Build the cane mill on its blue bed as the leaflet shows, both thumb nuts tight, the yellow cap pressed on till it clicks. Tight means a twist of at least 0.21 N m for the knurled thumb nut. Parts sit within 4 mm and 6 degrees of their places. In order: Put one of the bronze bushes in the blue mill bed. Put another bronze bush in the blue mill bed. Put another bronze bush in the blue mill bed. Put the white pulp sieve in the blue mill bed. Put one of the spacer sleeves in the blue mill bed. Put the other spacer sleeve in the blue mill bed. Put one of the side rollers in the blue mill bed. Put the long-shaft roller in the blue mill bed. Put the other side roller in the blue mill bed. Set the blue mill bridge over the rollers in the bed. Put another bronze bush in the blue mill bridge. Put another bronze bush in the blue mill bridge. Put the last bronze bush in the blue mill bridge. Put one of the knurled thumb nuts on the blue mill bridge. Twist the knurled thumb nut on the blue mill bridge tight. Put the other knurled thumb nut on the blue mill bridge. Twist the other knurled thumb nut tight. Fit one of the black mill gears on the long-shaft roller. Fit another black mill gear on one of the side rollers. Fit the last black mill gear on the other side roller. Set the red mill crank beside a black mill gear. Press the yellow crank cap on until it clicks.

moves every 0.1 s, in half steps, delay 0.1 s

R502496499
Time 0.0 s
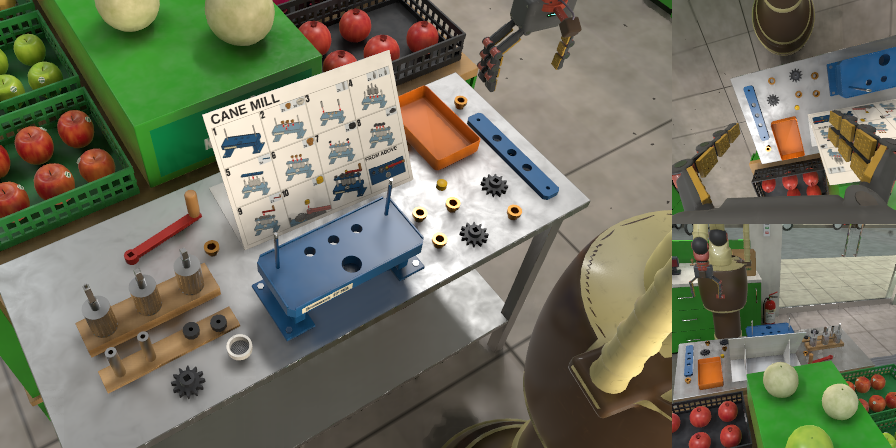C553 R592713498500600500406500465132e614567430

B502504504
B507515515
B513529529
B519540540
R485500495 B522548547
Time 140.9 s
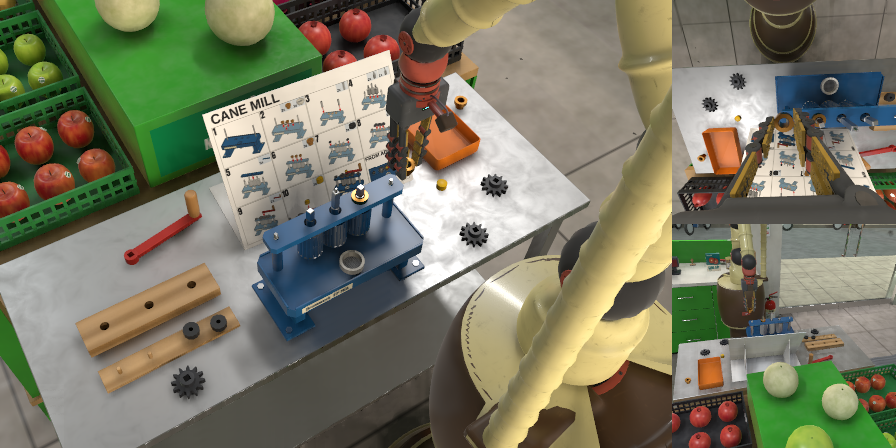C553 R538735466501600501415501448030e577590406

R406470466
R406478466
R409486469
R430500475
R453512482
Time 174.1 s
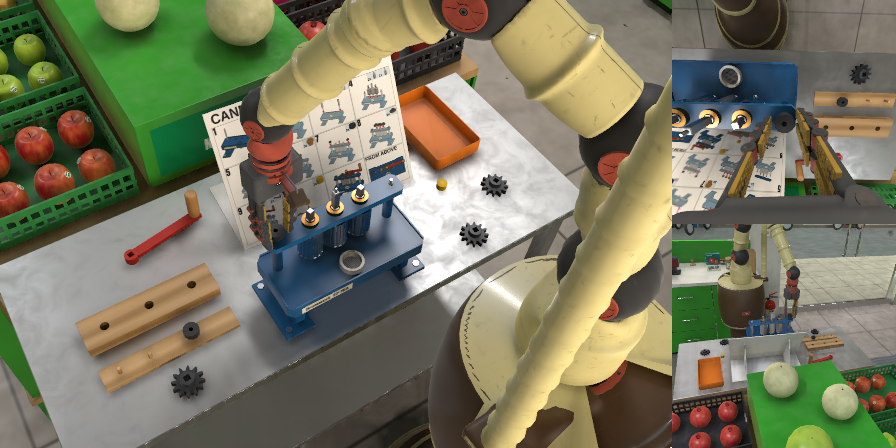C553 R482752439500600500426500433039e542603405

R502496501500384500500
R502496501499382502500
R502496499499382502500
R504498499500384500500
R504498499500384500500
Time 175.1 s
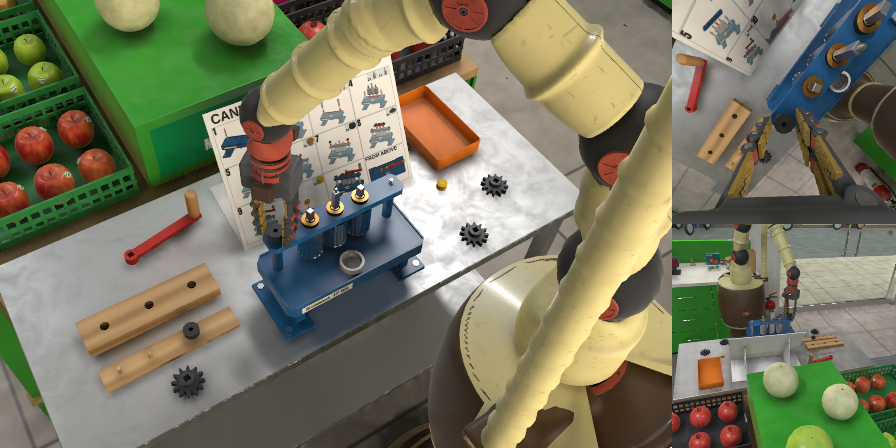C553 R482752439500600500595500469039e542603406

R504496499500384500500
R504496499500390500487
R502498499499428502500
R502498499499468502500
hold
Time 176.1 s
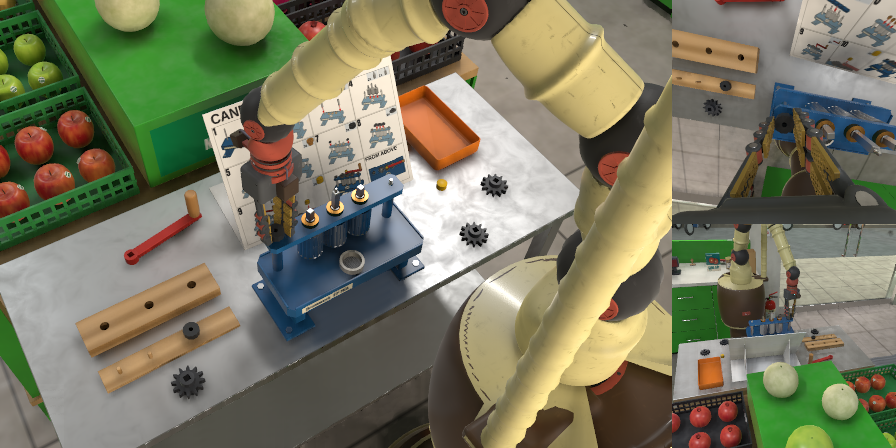C553 R482752439500600500571501571030e542603406

R504496501501546498496
R504496501501590498500
R504496501502608501500
R504496501502610501500
R504496499500610500500
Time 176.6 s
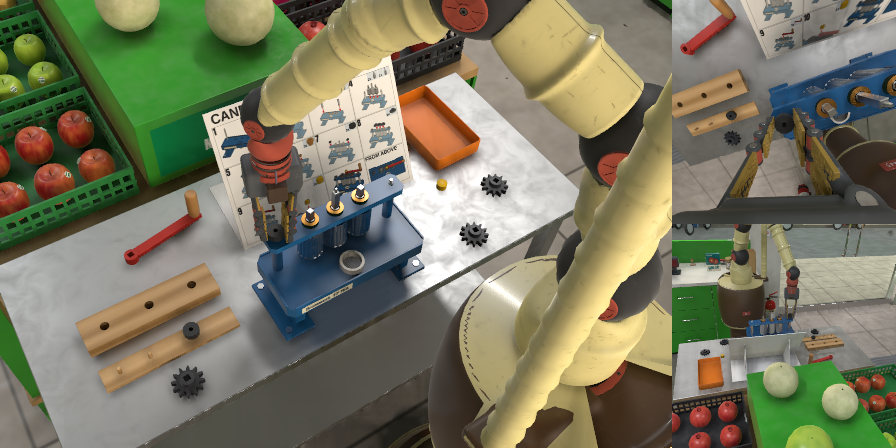C553 R482752439499600500599501515030e542603406

R504496499500610500500
R504496499500610500500
R504496499500610500500
R502496499498608499500
R502496499498608499500
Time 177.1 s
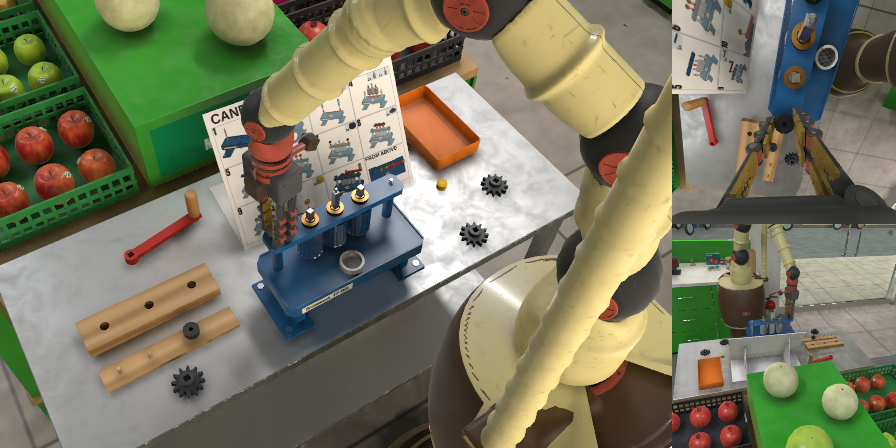C553 R482752439500600500564501423029e543603405

R502496499500610500500
R502496499500610500500
R502496501500608500500
R502496501500608500500
R502496501500610500500
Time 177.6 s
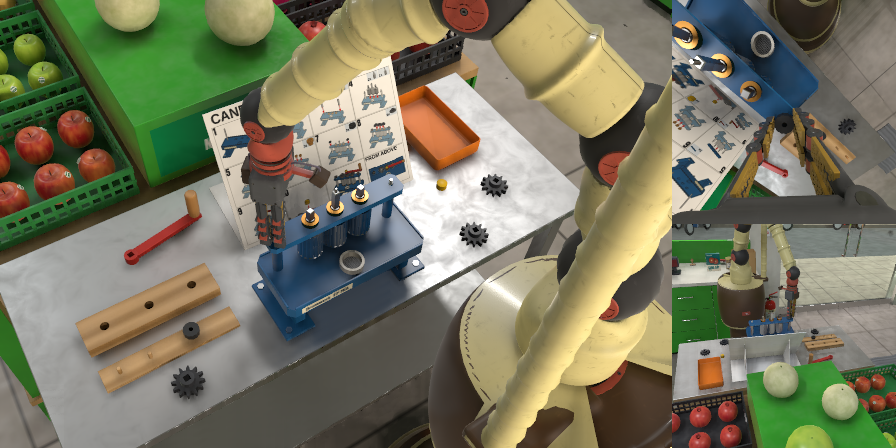C553 R482752439500600500468500405029e542603405

R502496501500610500500
R502496501500608500500
R502496501502608501500
R502496501502610501500
R502496501502610501500
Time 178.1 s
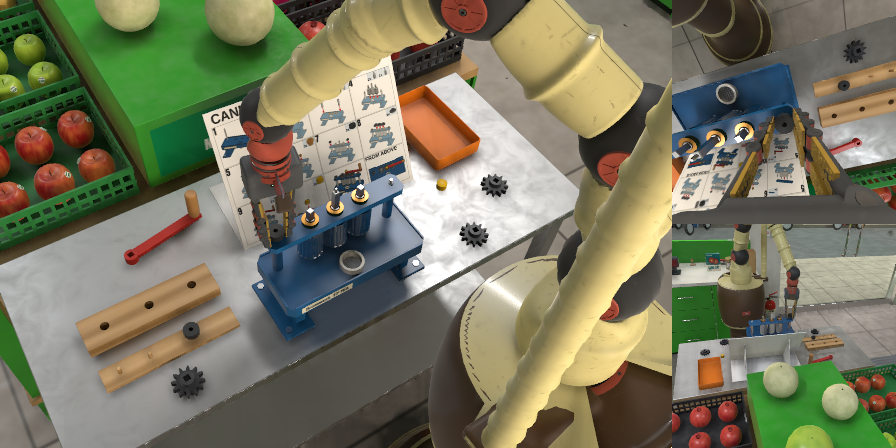C553 R482752439501600500403501478029e542604406

R501496502502608501500
R501496502502608501500
R501496502502608501500
R501496502502610501500
R501496502502610501500
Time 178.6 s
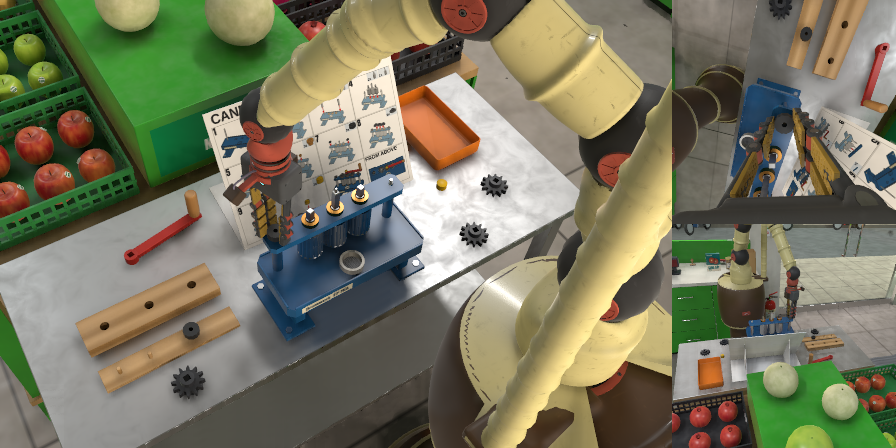C553 R482752439500600500430500571029e542604406

R503496503502608501500
R503496503502608501500
R504496501500602500510
R504496501500568500509
R504496501502530501500
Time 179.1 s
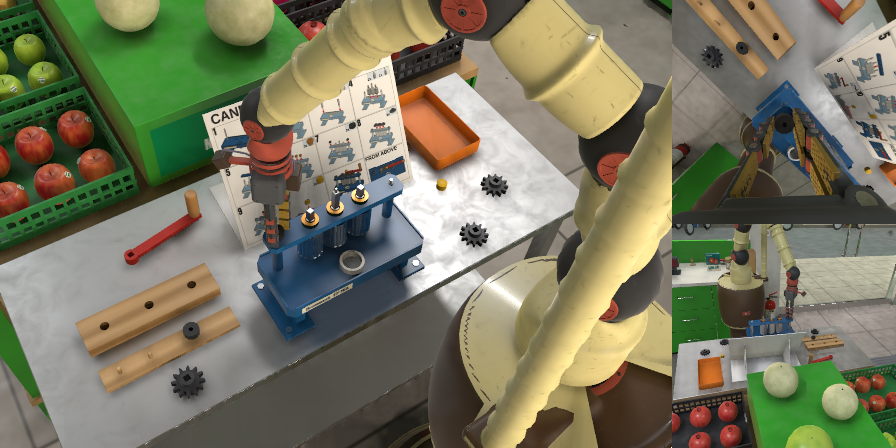C553 R482752439500600499519501598029e542604406

hold
hold
hold
hold
hold
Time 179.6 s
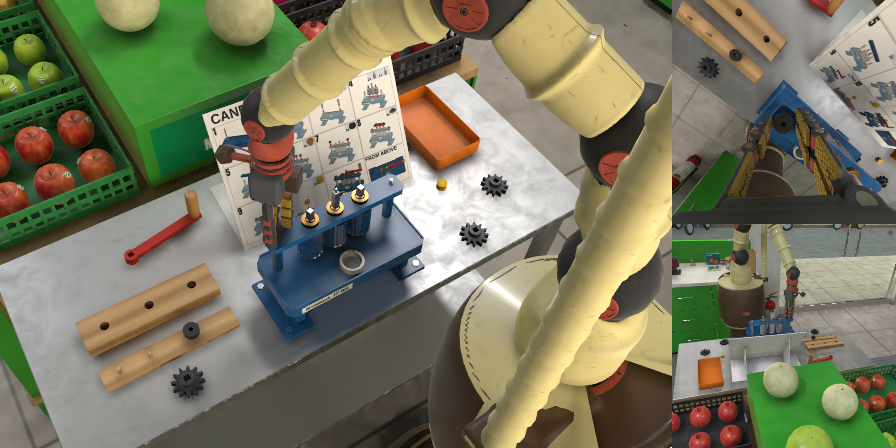C553 R482752439500600500526500597039e542604406

hold
R504496501500452500500
R504496501500402500500
R502496499500384500500
R502496499500384500500
R502496499500382500500
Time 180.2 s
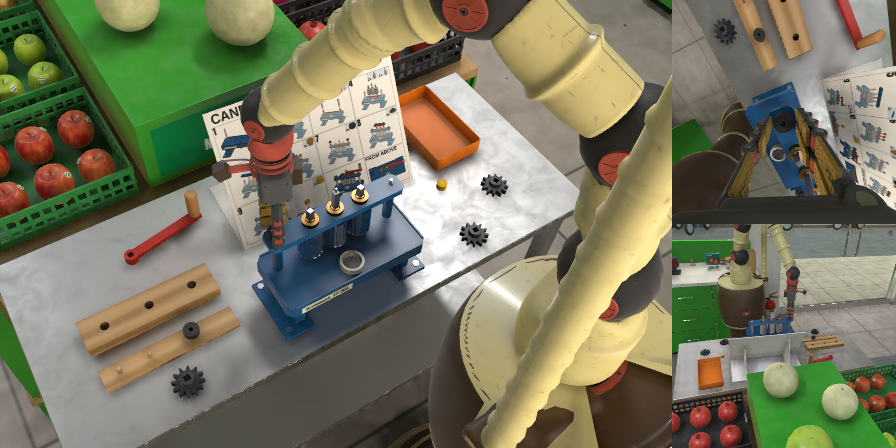C553 R482752439500600500469500595039e542604406

R502498499500382500500
R502498499500382500500
R504496501500382500500
R504496501498384499500
R504496499498384499500
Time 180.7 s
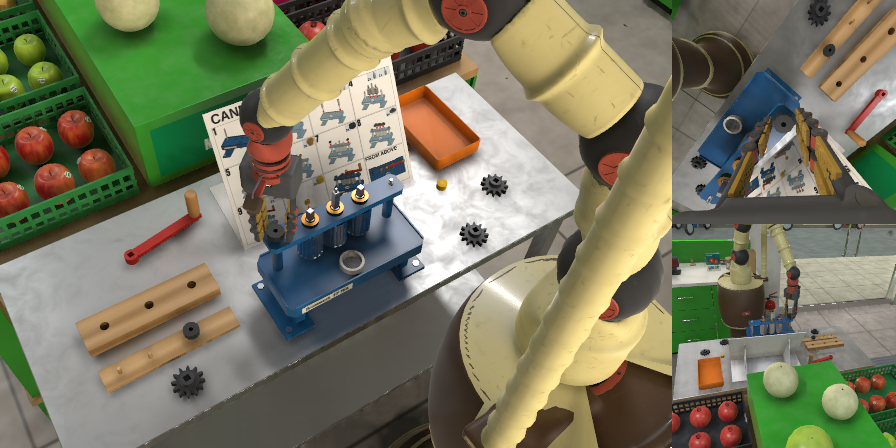C553 R482752439500600500403500526039e542604405

R502498499500382500500
R502496499499382502500
R502496499499382502500
R504496501500384500500
R504498499500384500500
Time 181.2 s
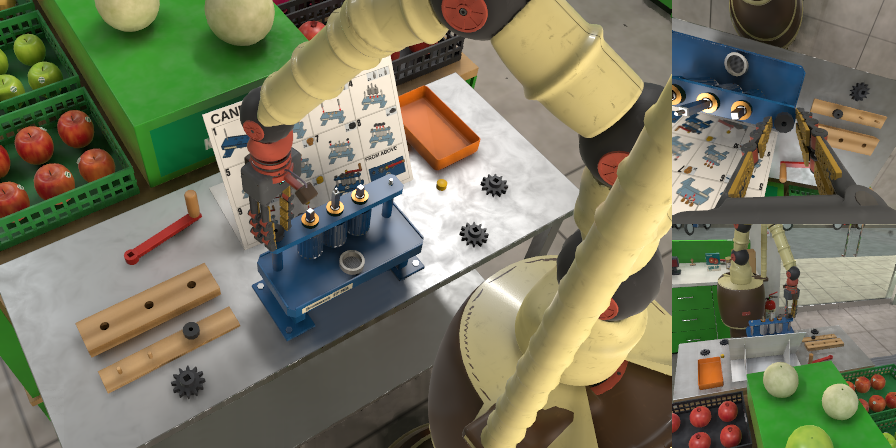C553 R482752439500600500442500419039e542604406

R502496499500382500500
R502496499500382500500
R502496501500382500500
R502498499499384502500
R502498499499384502500
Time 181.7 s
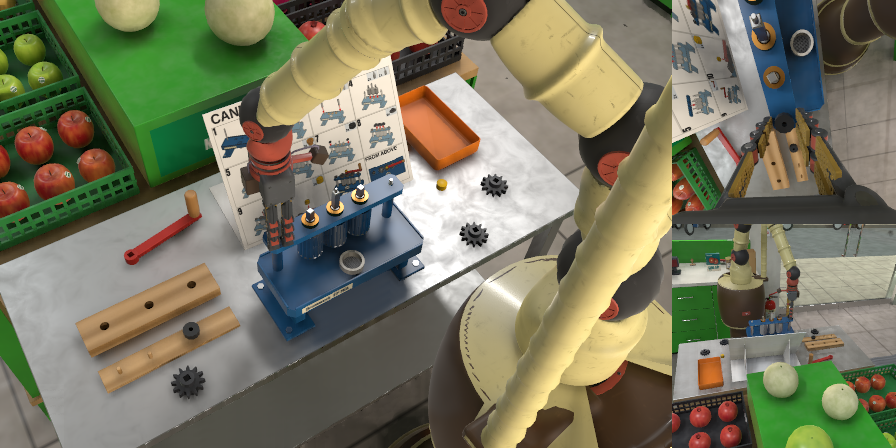C553 R482752439500600500536500407039e542604406

R504496499500382500500
R502496501500382500500
R502496499499382502500
R502496499499384502500
R504496499500384500500
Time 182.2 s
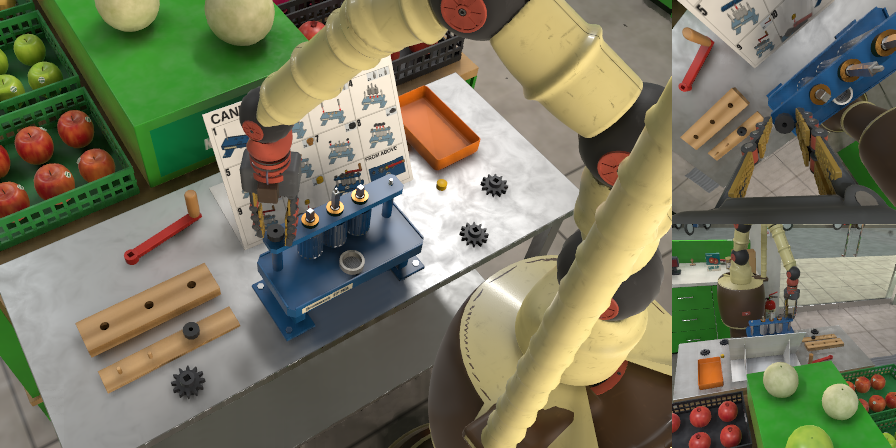C553 R482752439500600500600500501039e542604406

R502496501500390500487
R502498499500428500500
R502496499499468502500
R504496499
hold
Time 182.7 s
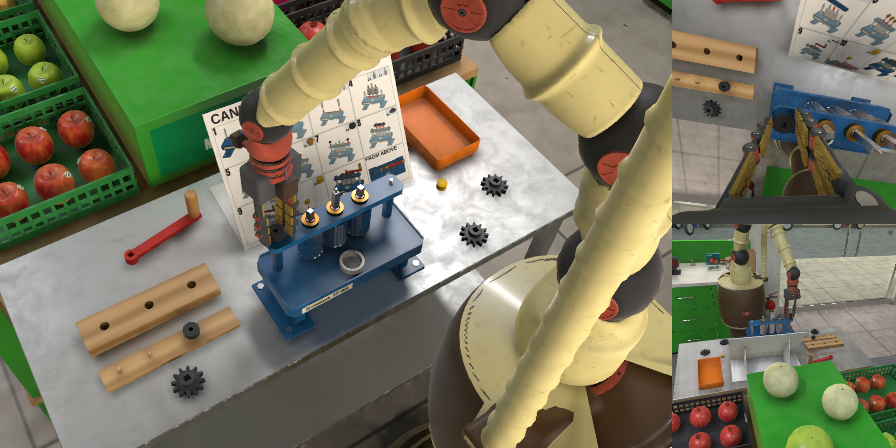C553 R482752439500600500571500571033e542604406

hold
hold
hold
R504496499500546500500
R504496499501592498500
R504496499501608498500
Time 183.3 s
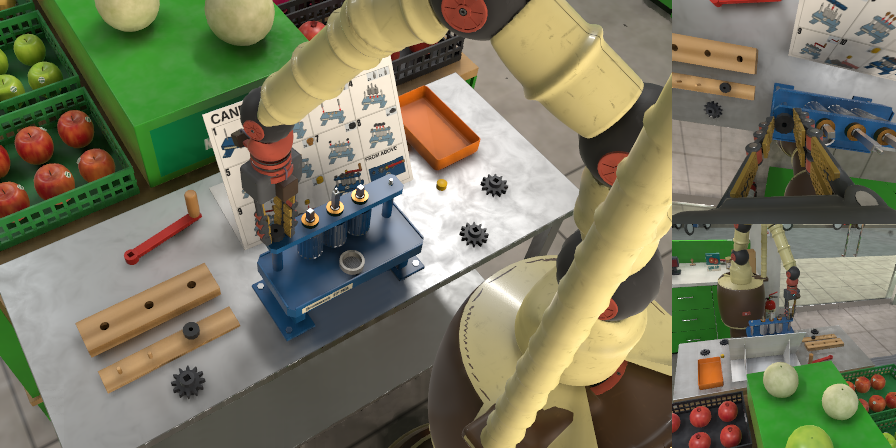C553 R482752439500600500579501562030e542604406

R504496501500608500500
R504496501500610500500
R504496501501610498500
R504496499501608498500
R504496499500608500500
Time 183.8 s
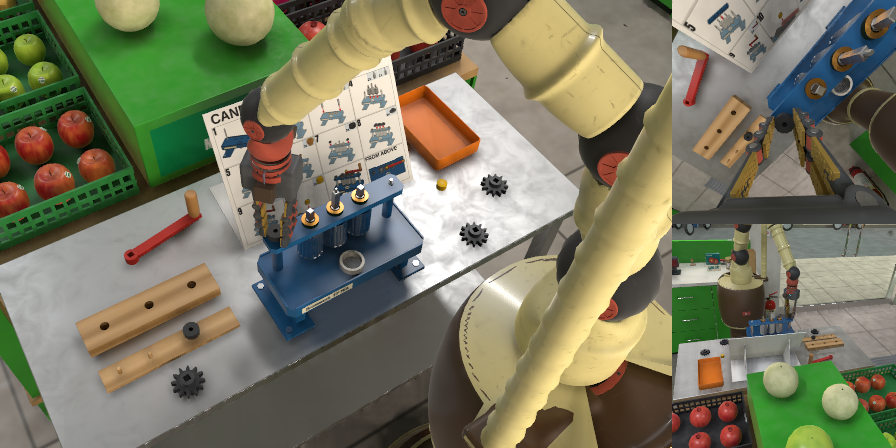C553 R482752439500600500597500475030e542604406

R504496499500610500500
R504496499500610500500
R502496499501608498500
R502496499501608498500
R502496499500610500500
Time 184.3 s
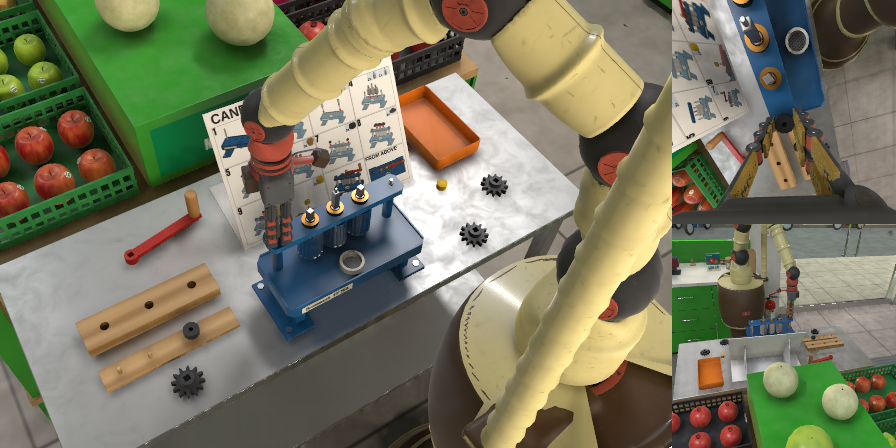C553 R482752439500600500519500402030e542604406

R502496499499610502500
R502496499500610500500
R502496501500610500500
R502496501502608501500
R502496501502608501500
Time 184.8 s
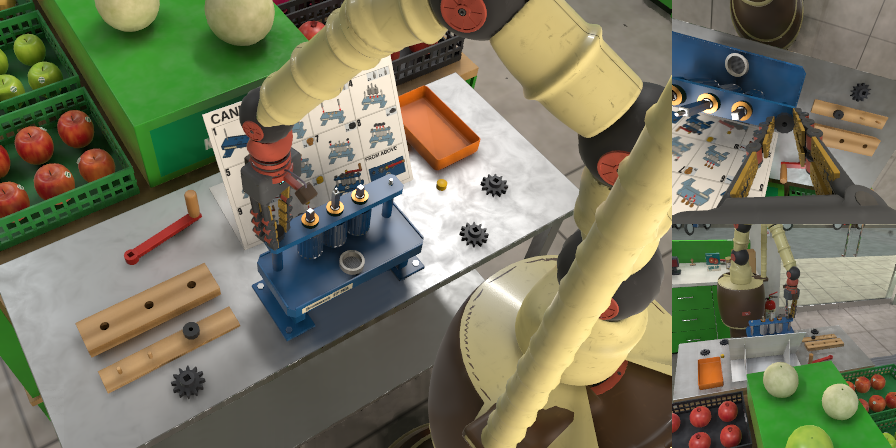C553 R482752439501600500433500426030e542604406

R502496501500610500500
R502496501500610500500
R502496501502608501500
R502496501502608501500
R502496501502610501500
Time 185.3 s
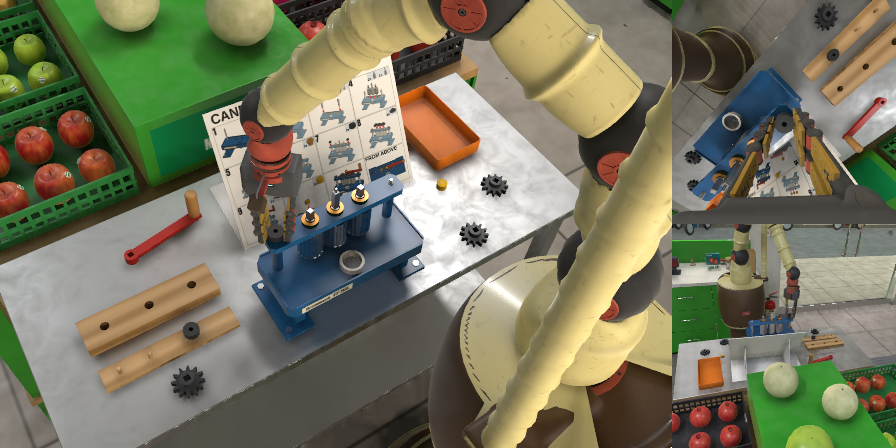C553 R482752439500600500404501528030e542604406

R502496501502610501500
R502496501502608501500
R501496502500608500500
R501496502500610500500
R501496502502602501510
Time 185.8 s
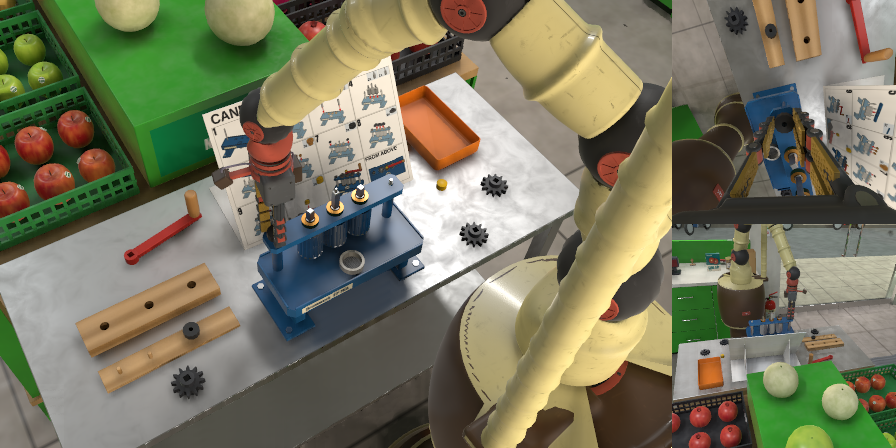C553 R482752439500600499474501597030e542604406

R501496502502566501509
R503496503502530501500
hold
hold
hold
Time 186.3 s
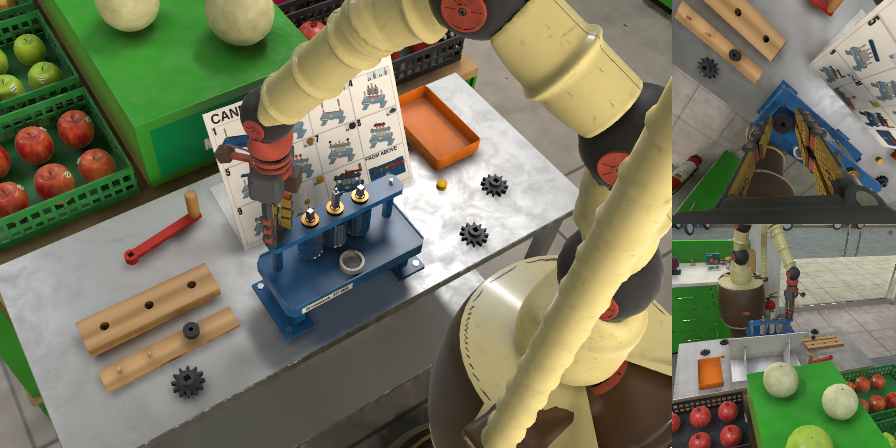C553 R482752440500600500526500597037e542604406

hold
hold
R502498499
hold
hold
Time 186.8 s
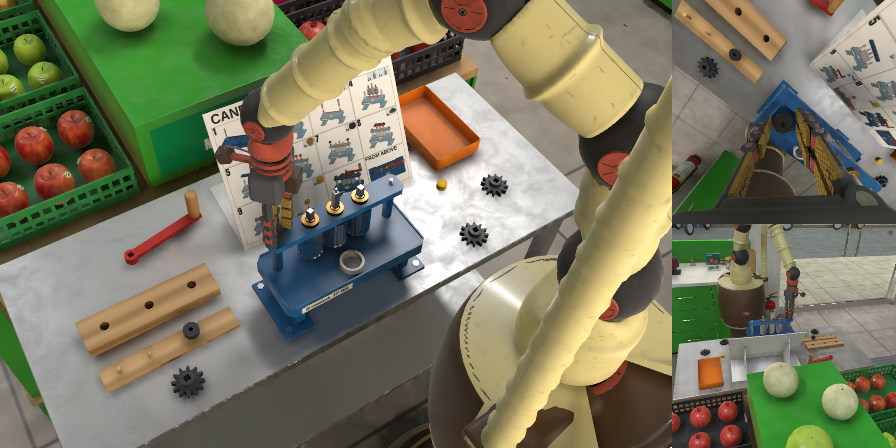C553 R482752439500600500526500597039e542604406

hold
R502496499500452500500
R502496499500402500500
R502496499500384500500
R504496499499384502500
R504496499499382502500
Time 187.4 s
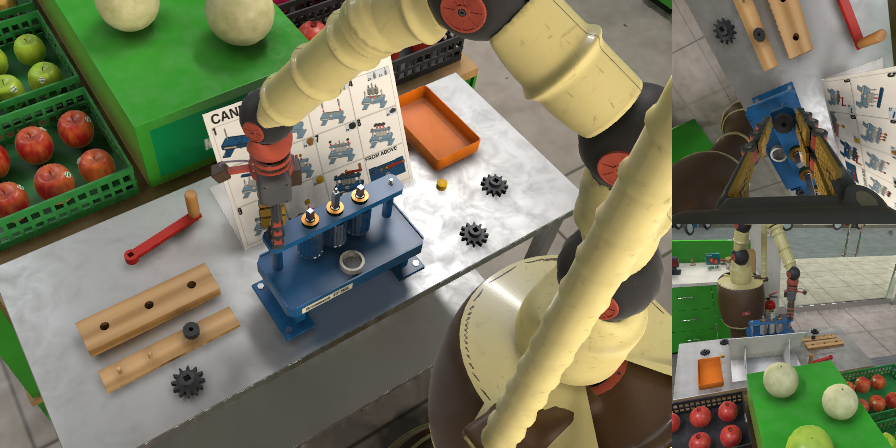C553 R482752439500600500469500595039e542604406

R504496501500382500500
R502496501500382500500
R502496499500382500500
R502498499500382500500
R502498499500384500500
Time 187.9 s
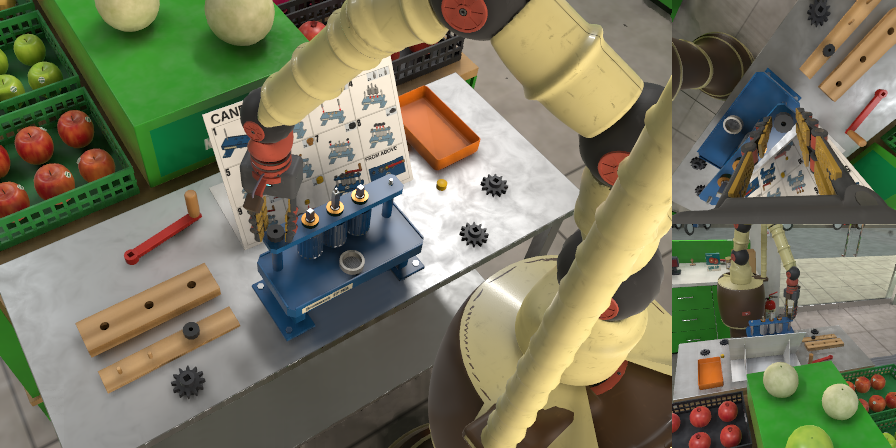C553 R482752439500600500403500526039e542604406

R502496501500384500500
R504496501500382500500
R504496499500382500500
R504496499500382500500
R502496499500382500500
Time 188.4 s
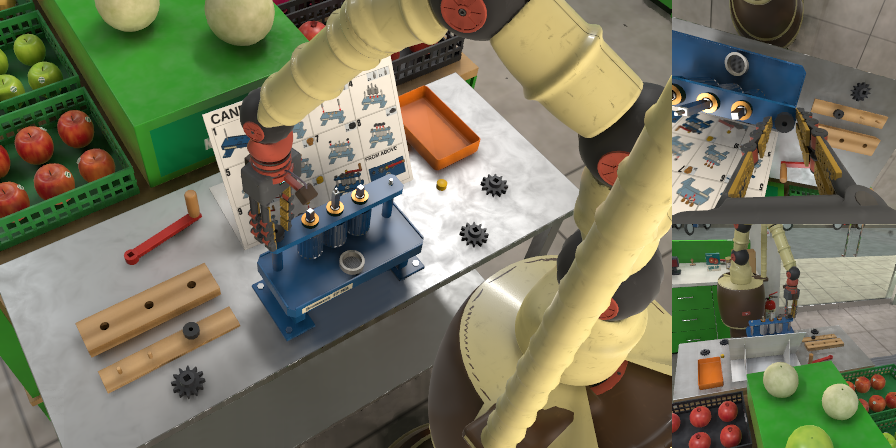C553 R482752439500600500442500419039e542604406

R502498499500384500500
R502498499500384500500
R502496501500382500500
R502496501499382502500
R502496499499382502500
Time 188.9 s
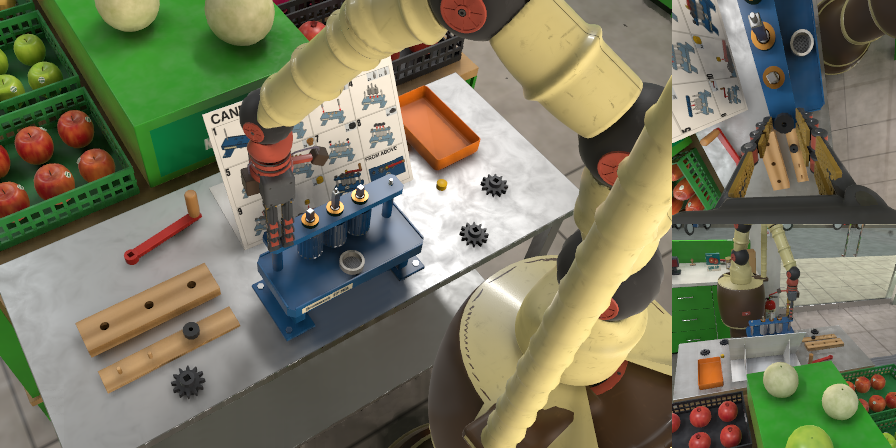C553 R482752439500600500536500407039e542604406

R504496499500384500500
R502496499500384500500
R502498499500382500500
R502498499500382500500
R502496499500382500500
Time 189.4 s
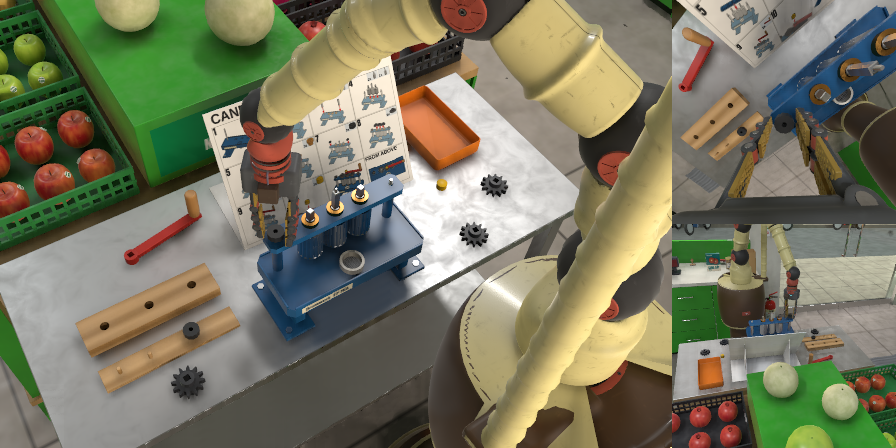C553 R482752439500600500600500501039e542604406

R502496501499390502487
R504496501499428502500
R504496499500470500500
R502496499500492500500
hold
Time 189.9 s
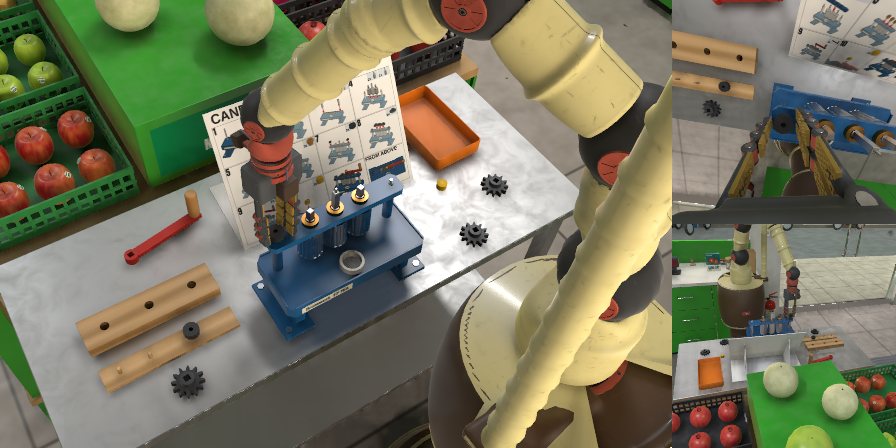C553 R482752439500600500571500571038e542604406

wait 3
R504496499500500500495
hold
hold
R504496499500546500500
R504496499500590500500
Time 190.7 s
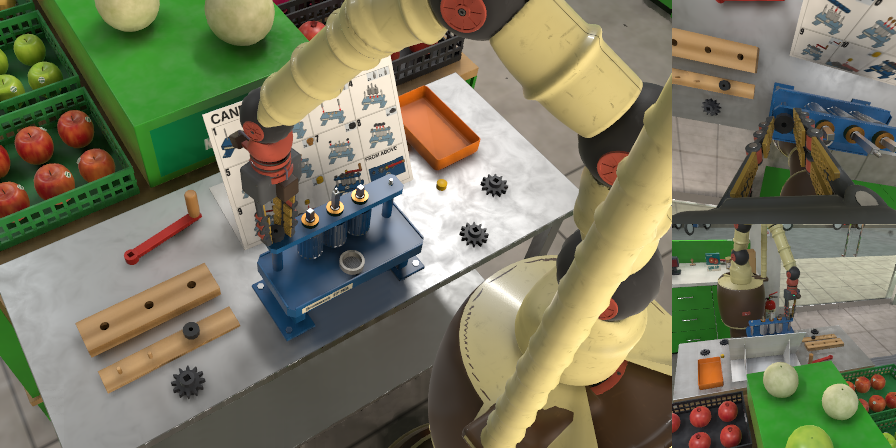C553 R482752439500600500573500569030e542604406

R504496499500608500500
R502496499500608500500
R502496499500608500500
R502496499500608500500
R502496499500610500500
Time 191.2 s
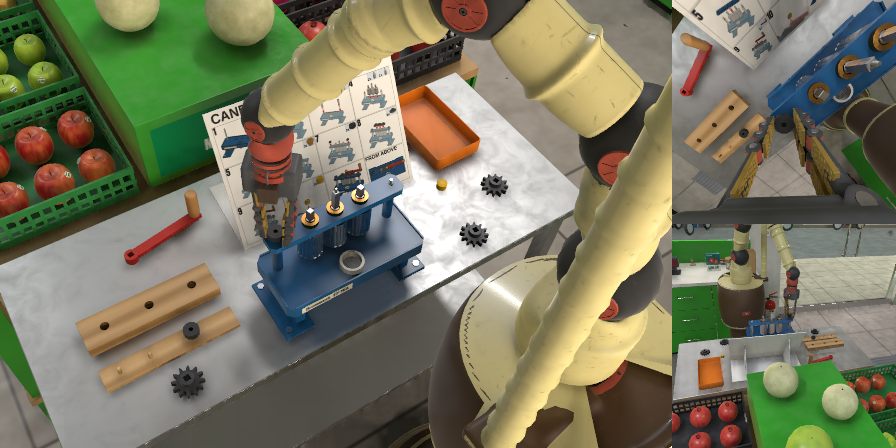C553 R482752439500600500597500476030e542604406

R502496501500610500500
R502496501500608500500
R502496501500608500500
R502496501500610500500
R502496501500610500500
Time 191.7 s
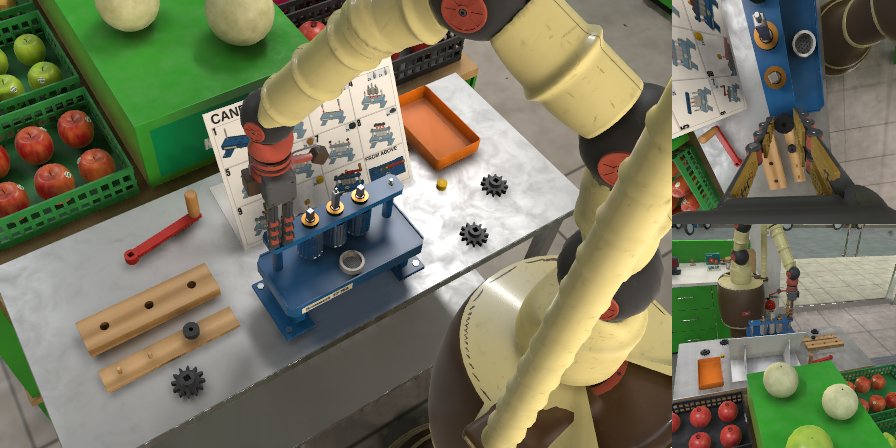C553 R482752439500600500530500405030e542604406

R502496501500608500500
R502496501500608500500
R502496501502610501500
R502496501502610501500
R502496501502608501500
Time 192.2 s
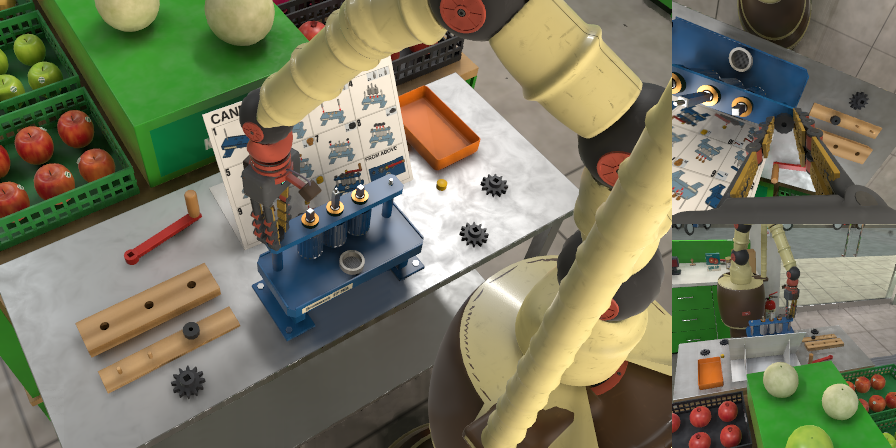C553 R482752439501600500434500425030e542604406

R501496502502608501500
R501496502502610501500
R502496501499610502500
R502496501501608502500
R502496501502608501500
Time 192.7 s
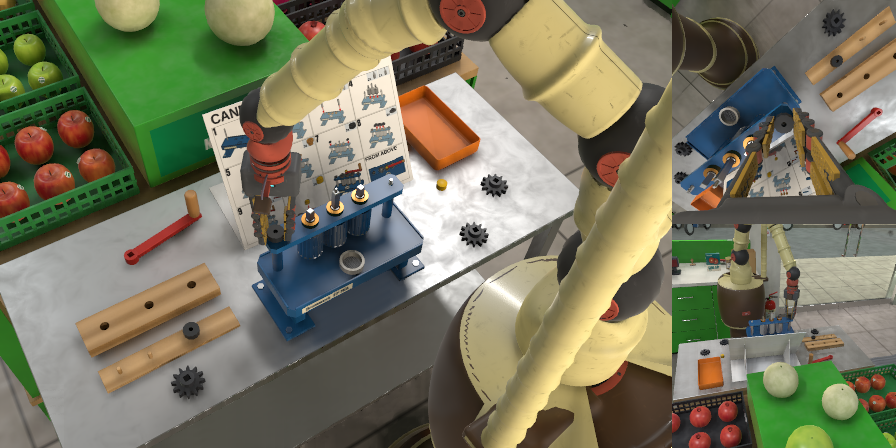C553 R482752439500600499402500518030e542604406

R502496501502610501500
R504496501500610500500
R504496501500608500500
R504496501500608500500
R504496501500610500500
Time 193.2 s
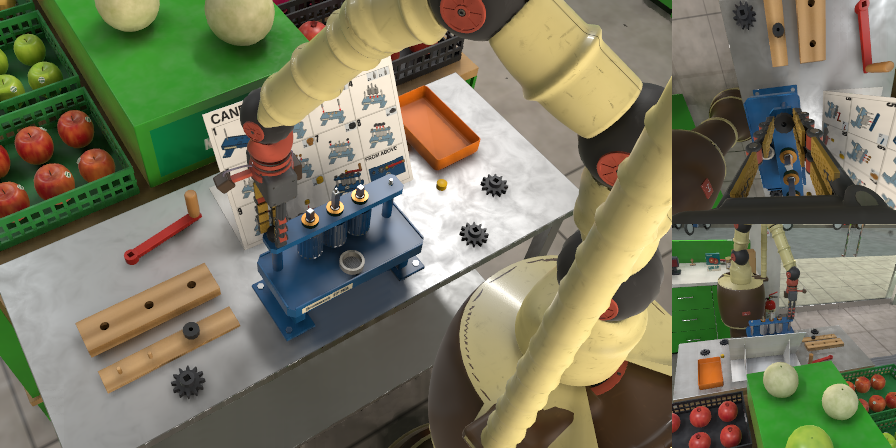C553 R482752439500600499463500593030e542604406

R504496501502602501510
R502496501500564500509
R502496501500524500500
R504496501500506500500
R505498497500502500500
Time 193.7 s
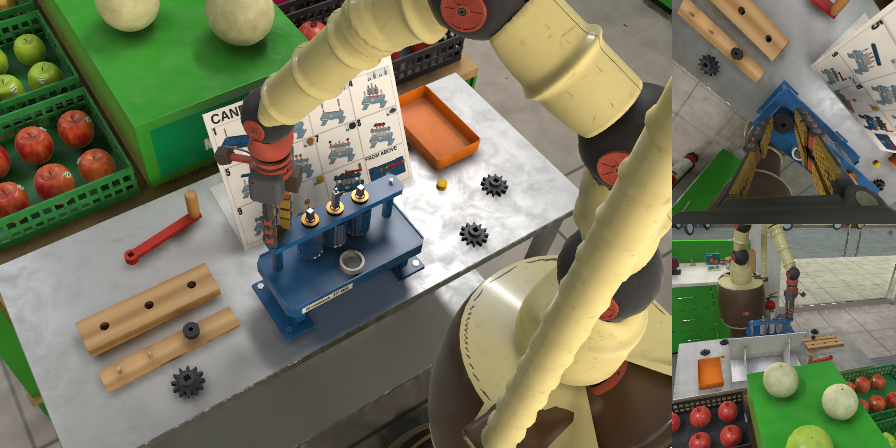C553 R482752440500600500523500597038e542604406

R503498497500502500500
R502496499500502500500
R502496499500502500500
hold
hold
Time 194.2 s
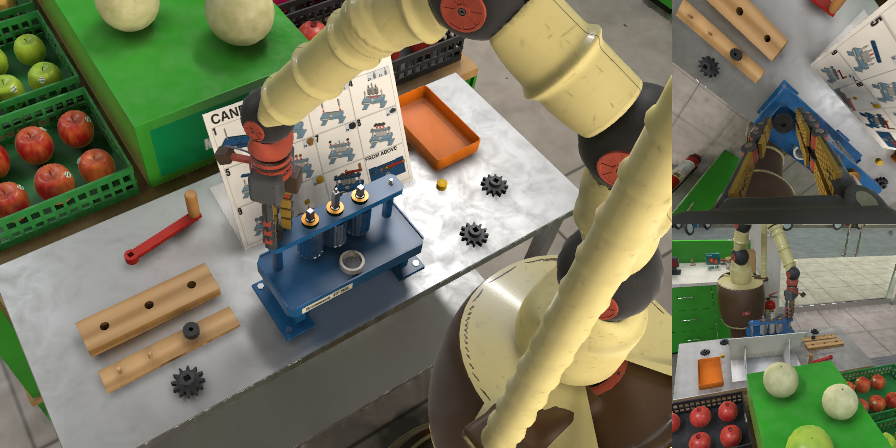C553 R482752439500600499525501597039e542604406

R504498501502452501500
R504496501502402501500
R502496499500384500500
R502496499500384500500
R502498499500384500500
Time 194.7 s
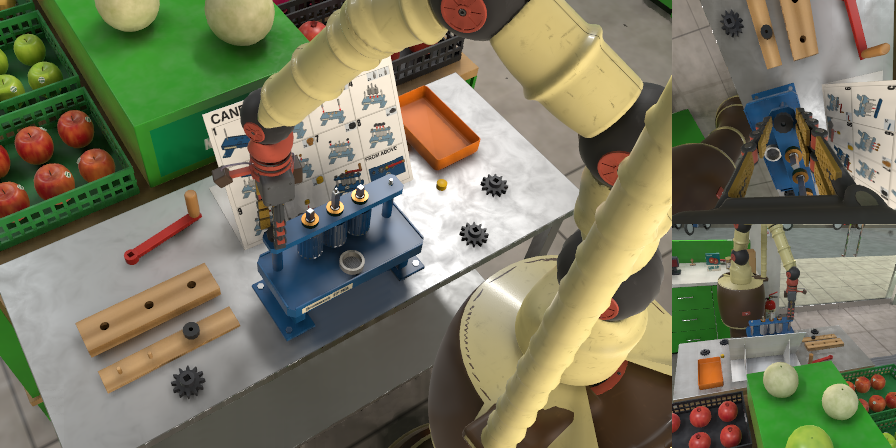C553 R482752439500600500468500595039e542604406

R502496499500382500500
R504496499500382500500
R504496501500384500500
R504496501500384500500
R502496501500382500500
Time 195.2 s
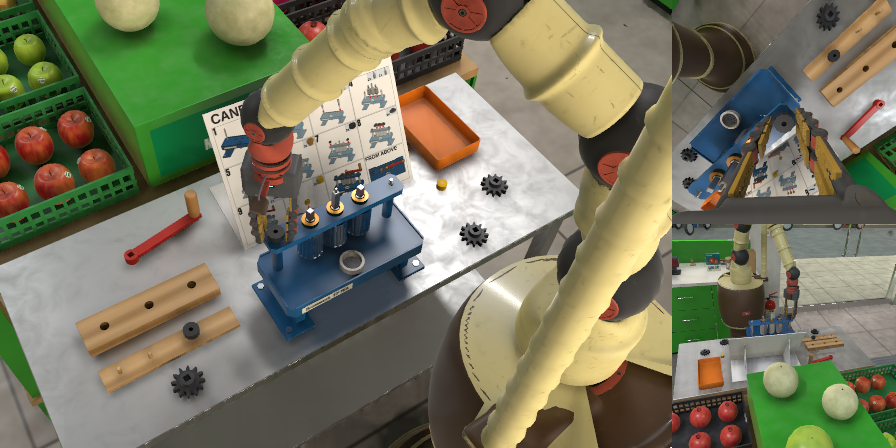C553 R482752439500600500400500504039e542604406

R502496499500382500500
R502498499500384500500
R502498499500384500500
R502496499500384500500
R502496499500382500500
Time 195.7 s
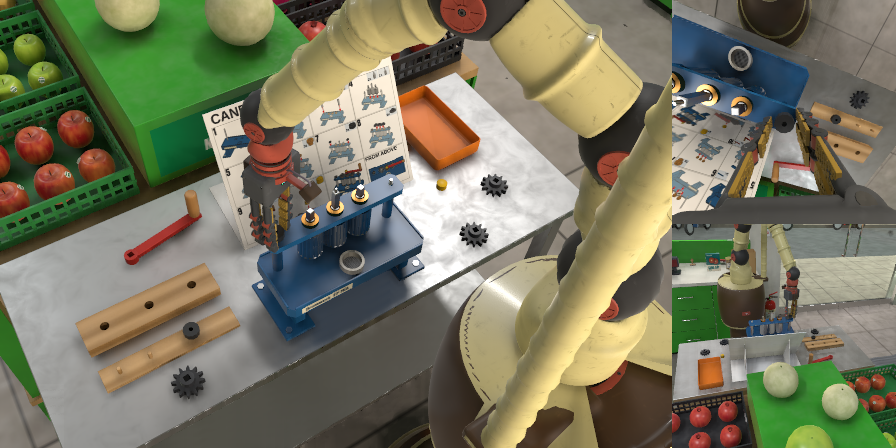C553 R482752439500600500451500413039e542604406

R504496501500382500500
R504498501500384500500
R502496499500384500500
R502496499500382500500
R502496499500382500500
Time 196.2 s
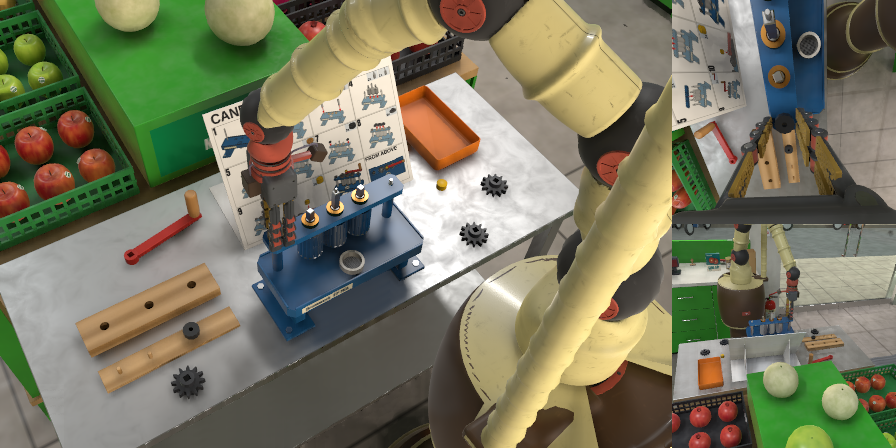C553 R482752439500600500555500417039e542604406

R502496499500384500500
R502496499499384502500
R504496501499384502500
R504498501500390500461
R502498499500428500500
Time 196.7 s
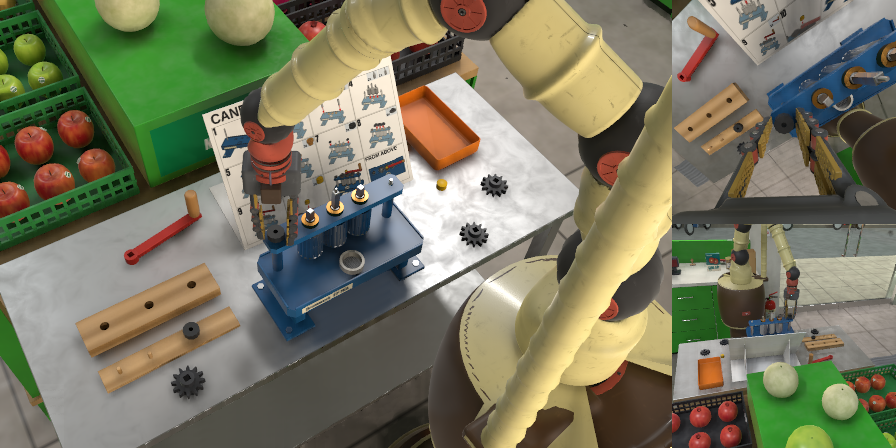C553 R482752439500600500600500500039e542604406

R502498499500468500500
R502496499
hold
hold
hold
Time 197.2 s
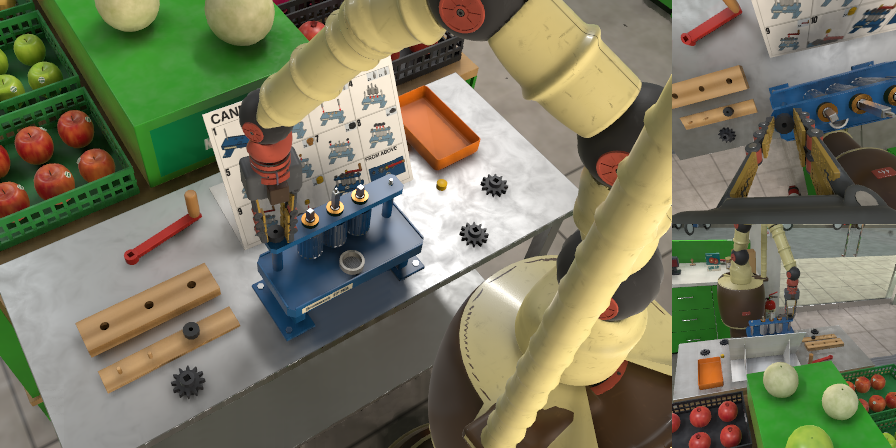C553 R482752439500600500594500534030e542604406

hold
hold
hold
R504496499500544500500
R504496499500588500500
R504496499500604500500
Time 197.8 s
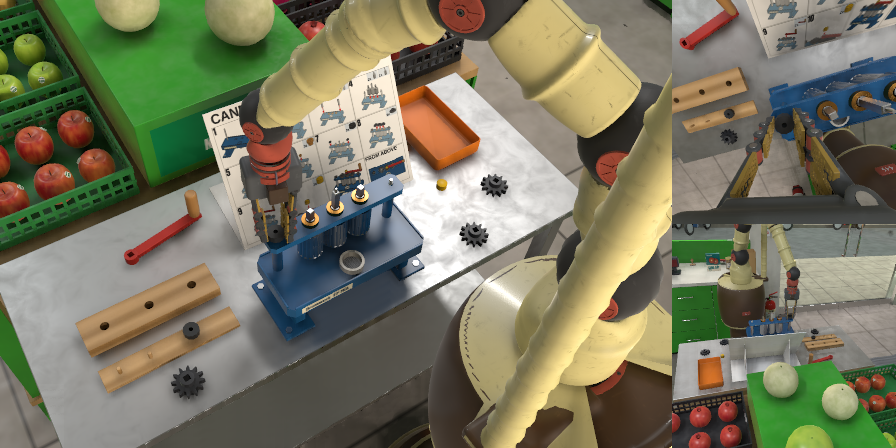C553 R482753439500600500598500521030e542604406

R504496499500604500500
R502496499500606500500
R502496499500606500500
R502496499500604500500
R502496499500604500500
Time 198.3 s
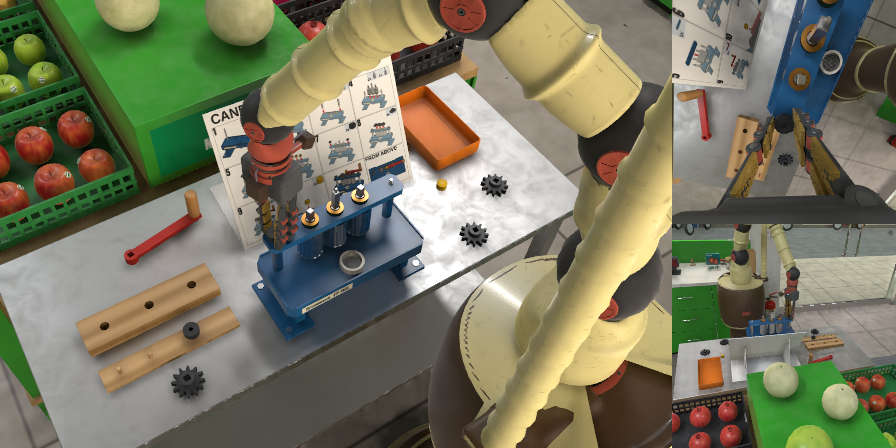C553 R482753439500600500578500438029e542604406

R502496499500606500500
R502496501500606500500
R502496501500606500500
R502496501500606500500
R502496501502604501500
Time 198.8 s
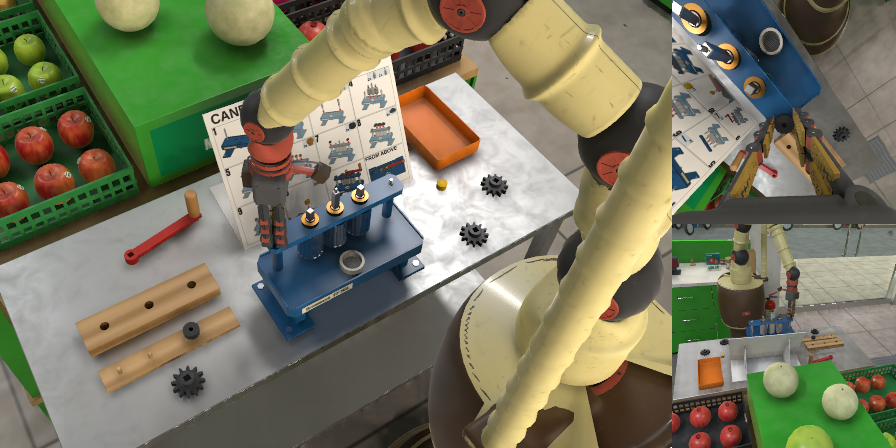C553 R482753439500600500482500402029e542604406

R502496501502604501500
R502496501502606501500
R502496501500606500500
R502496501500604500500
R501496502502604501500
